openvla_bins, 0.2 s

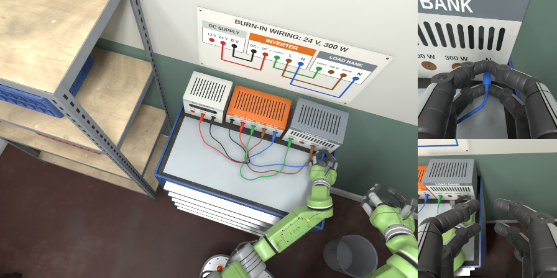R 486 158 823, 24 -45 86, 95 29 -11, 18, tips 18 -17 147, 18 17 147, -18 17 147, -18 -17 147. L 453 66 1144, 33 -63 70, 94 31 -17, 0, tips 18 4 145, 18 -5 145, -18 -8 145, -18 7 145. Base. Camera 1141, 1 -36 -93

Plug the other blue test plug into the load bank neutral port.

128 128 128 128 128 128 35 128 128 128 128 128 128 128 128 128 128 128 128 129 127 128 128 129 128 0 128 128 128 128 128 128 128 128 128 128 128 128 128 128 128
